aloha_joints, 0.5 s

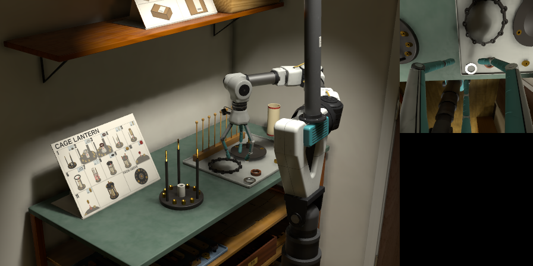R joints 102 58 -93 121 -85 91 7, 408 -184 123, 0 0 -100, -57 -82 0, 68, tips 0 -40 200, 35 20 199, -35 20 199. Torso joints 296. Base. Camera -777 1592 1108, 57 -73 -38, -79 -61 0
[1.776, 1.013, -1.629, 2.108, -1.490, 1.581, 0.130, 0.39, 0.000, -0.040, 0.200, 0.035, 0.020, 0.199, -0.035, 0.020, 0.199, 0.296, 0.000, 0.000, 0.000]

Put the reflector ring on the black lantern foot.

[1.704, 1.100, -1.675, 2.214, -1.586, 1.511, -0.723, 0.40, 0.000, -0.041, 0.200, 0.036, 0.021, 0.200, -0.036, 0.020, 0.200, 0.295, 0.000, 0.000, 0.000]
